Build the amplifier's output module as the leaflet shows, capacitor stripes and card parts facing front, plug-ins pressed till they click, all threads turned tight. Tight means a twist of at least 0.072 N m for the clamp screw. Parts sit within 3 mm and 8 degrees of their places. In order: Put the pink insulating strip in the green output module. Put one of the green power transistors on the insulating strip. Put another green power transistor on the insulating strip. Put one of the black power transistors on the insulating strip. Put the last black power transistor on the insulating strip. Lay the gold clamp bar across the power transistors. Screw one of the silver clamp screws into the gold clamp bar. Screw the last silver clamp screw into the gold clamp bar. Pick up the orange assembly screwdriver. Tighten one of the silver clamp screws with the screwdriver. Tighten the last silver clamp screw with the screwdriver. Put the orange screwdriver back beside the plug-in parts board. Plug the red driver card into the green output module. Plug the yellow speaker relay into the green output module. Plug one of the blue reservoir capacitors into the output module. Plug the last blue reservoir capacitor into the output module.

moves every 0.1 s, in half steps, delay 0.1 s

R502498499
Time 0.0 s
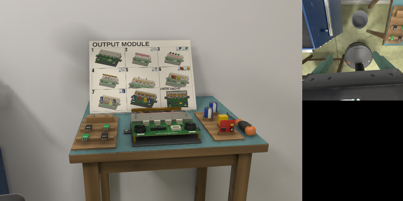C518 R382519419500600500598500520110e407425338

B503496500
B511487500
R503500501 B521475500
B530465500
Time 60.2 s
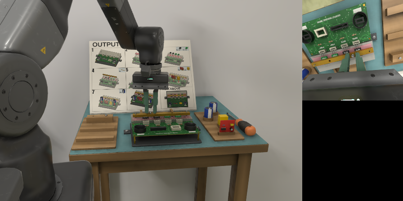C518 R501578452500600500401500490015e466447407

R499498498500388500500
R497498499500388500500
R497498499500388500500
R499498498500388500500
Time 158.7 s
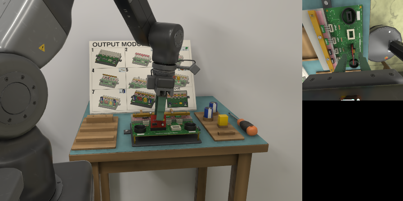C518 R507573432491600499512500401032e472440394

R527434510
R558452519501500497500
R587480530500500496500
R600496535500500496500
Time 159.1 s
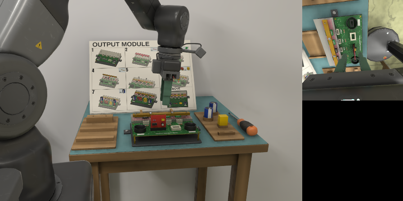C518 R516563436492600499512500401032e475439392

R601500536500500496500
R600502535502500495500
R598506535502500495500
R598516534502500495500
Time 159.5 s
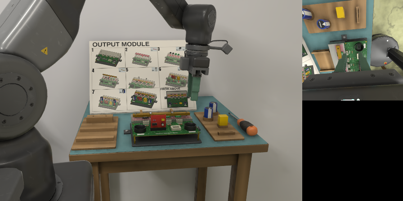C518 R538563444495600499512500401032e486449398

R593528533502500495500
R580544529502500495500
R564554523502500495500
R537550513500500496500
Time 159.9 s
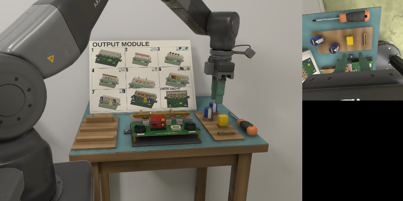C518 R557571451498600500512500401032e498462405

R515536504
R503518501
hold
R499498498
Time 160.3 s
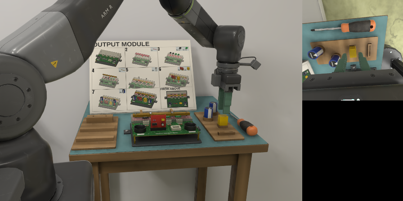C518 R561578452500600500512500401032e500466407

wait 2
R498500496
R498508496502502499500
R498516496502504499500
R498522496
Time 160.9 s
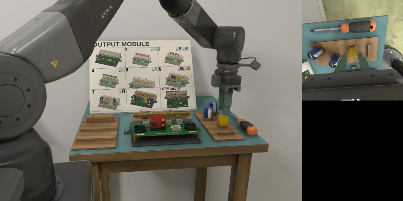C518 R561579452500600500511500401032e500466407

R499524498
R499522498
R499518498
R497510499
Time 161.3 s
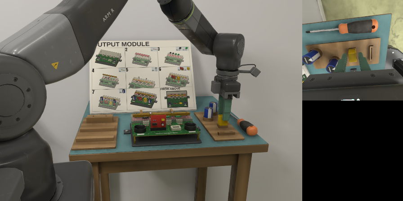C518 R561584452500600501510501400032e501469409

hold
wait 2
R498498496500500500468
hold
R499498498
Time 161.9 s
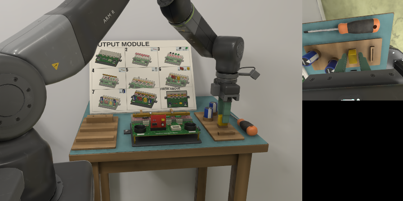C518 R561585452500600500510500401032e501469409

hold
hold
hold
R499490498
R499476498
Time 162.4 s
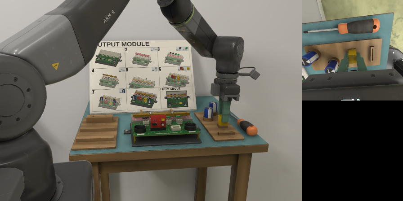C518 R561585452500600500510500401020e501469409

R493458494
R482440491
R463442482
R435460471
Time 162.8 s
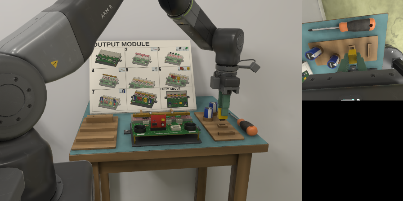C518 R558576451500600501510501401020e497461405

R416482462
R411492460498498501500
R410498459
R410498459
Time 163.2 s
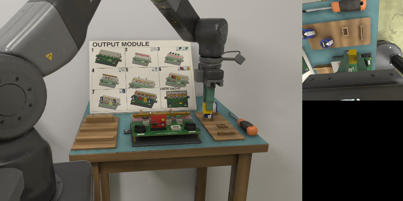C518 R541572443500600500511500401020e486450400

R414500459
R420504462500498500500
R438510472
R461516483
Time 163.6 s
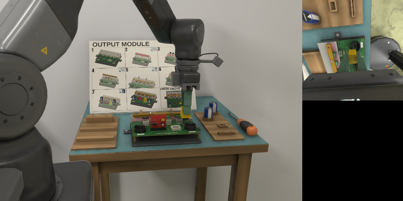C518 R523573435500600500512500401020e478443396

R481516491
hold
R496500497
hold
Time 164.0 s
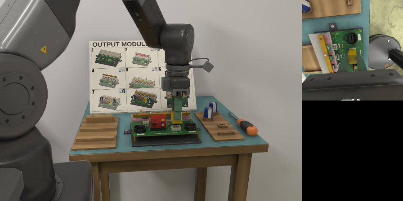C518 R520576434500600500512500401020e477444397

hold
R499502498
R498506496
R498508496
R497510499
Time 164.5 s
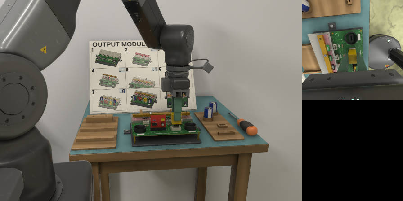C518 R520577433500600500512500401020e478444398

R497516499
R498522496
R498518496
hold
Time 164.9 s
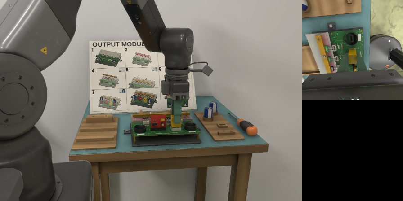C518 R520579434500600500512500401020e479445399

hold
R499498498500500500500
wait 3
R499498498500500500521
hold
hold
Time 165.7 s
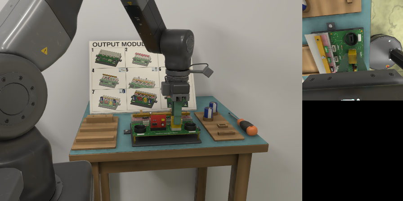C518 R520579434500600500512500401020e479445399

hold
hold
hold
R497496499
R497484499
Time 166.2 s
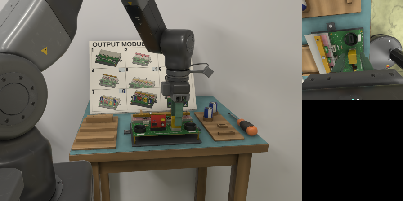C518 R520579434500600500512500401041e479445399

R500466500
R508442507
R523436525
R547458549
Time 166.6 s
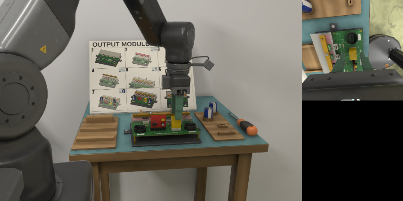C518 R521570435500600500512500401041e476441394

R565484567
R571498575
R571500575
R571502575
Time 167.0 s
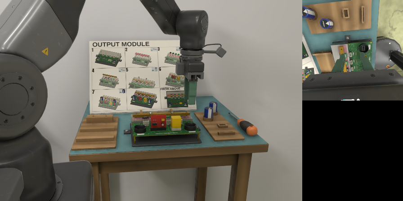C518 R535567450500600500512500401041e484451403

R569510571
R561528564
R548538550
R527538529
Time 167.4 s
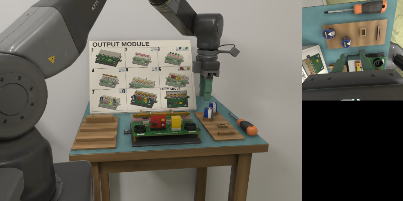C518 R549571465499600500512500401041e492465412

R511528510
R503512501
hold
hold
